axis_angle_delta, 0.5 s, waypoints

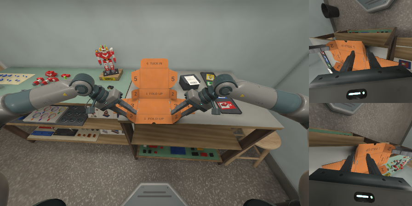R 494 -123 54, 12 55 -82, 1 83 56, 45. L 496 133 54, 11 -56 -82, 1 83 -56, 45. Base. Head 0 45. Camera 135 0 499, 71 0 -71, 0 -100 0

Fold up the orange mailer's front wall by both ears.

right position: -0.4 -0.6 -1.6; rotation: 0.63 -0.64 -0.44 1.4; gripper: 0.0
left position: -0.4 0.5 -1.5; rotation: -0.58 -0.65 0.49 1.6; gripper: 0.0
base: 0.0 0.0 0.0
